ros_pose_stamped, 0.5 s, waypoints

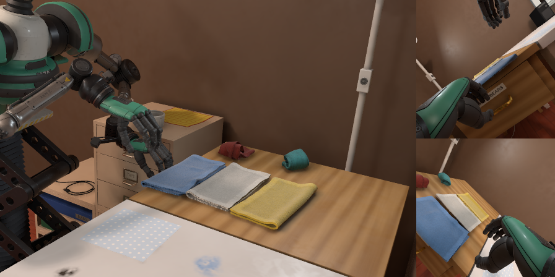R 487 -112 303, 28 0 -96, 96 3 28, 50, tips 15 14 124, 21 79 125, 4 80 125, -13 80 121, -28 82 109. L 457 77 141, 57 -20 -80, -76 26 -60, 21, tips 15 -31 124, 21 -66 125, 4 -68 125, -13 -67 122, -28 -69 110. Base. Camera 873 -1017 670, -23 92 -33, 96 26 7
right_pose: {position: {x: 0.4867, y: -0.1118, z: 0.3034}, orientation: {x: 0.690, y: 0.710, z: 0.099, w: 0.098}}
right_gripper: {position: 0.0503}
right_thumb: {thumb_x: 0.0148, thumb_y: 0.0142, thumb_z: 0.1243}
right_index: {index_x: 0.0209, index_y: 0.0794, index_z: 0.1252}
right_middle: {middle_x: 0.0039, middle_y: 0.0795, middle_z: 0.1253}
right_ring: {ring_x: -0.0128, ring_y: 0.0798, ring_z: 0.1215}
right_little: {little_x: -0.0279, little_y: 0.0822, little_z: 0.1094}
left_pose: {position: {x: 0.4572, y: 0.0770, z: 0.1405}, orientation: {x: -0.552, y: 0.771, z: -0.258, w: 0.183}}
left_gripper: {position: 0.0211}
left_thumb: {thumb_x: 0.0154, thumb_y: -0.0308, thumb_z: 0.1236}
left_index: {index_x: 0.0209, index_y: -0.0660, index_z: 0.1251}
left_middle: {middle_x: 0.0040, middle_y: -0.0678, middle_z: 0.1249}
left_ring: {ring_x: -0.0127, ring_y: -0.0668, ring_z: 0.1218}
left_little: {little_x: -0.0277, little_y: -0.0695, little_z: 0.1096}
base: {forward: 0.0000, left: 0.0000, turn_left: 0.000}

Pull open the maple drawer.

right_pose: {position: {x: 0.4870, y: -0.1116, z: 0.3038}, orientation: {x: 0.690, y: 0.710, z: 0.099, w: 0.098}}
right_gripper: {position: 0.0505}
right_thumb: {thumb_x: 0.0149, thumb_y: 0.0140, thumb_z: 0.1243}
right_index: {index_x: 0.0208, index_y: 0.0798, index_z: 0.1252}
right_middle: {middle_x: 0.0039, middle_y: 0.0798, middle_z: 0.1252}
right_ring: {ring_x: -0.0128, ring_y: 0.0794, ring_z: 0.1215}
right_little: {little_x: -0.0278, little_y: 0.0824, little_z: 0.1094}
left_pose: {position: {x: 0.4723, y: 0.0713, z: 0.1141}, orientation: {x: -0.552, y: 0.772, z: -0.259, w: 0.183}}
left_gripper: {position: 0.0246}
left_thumb: {thumb_x: 0.0154, thumb_y: -0.0271, thumb_z: 0.1246}
left_index: {index_x: 0.0209, index_y: -0.0654, index_z: 0.1255}
left_middle: {middle_x: 0.0040, middle_y: -0.0674, middle_z: 0.1251}
left_ring: {ring_x: -0.0127, ring_y: -0.0667, ring_z: 0.1218}
left_little: {little_x: -0.0277, little_y: -0.0693, little_z: 0.1096}
base: {forward: 0.0007, left: -0.0002, turn_left: 0.000}
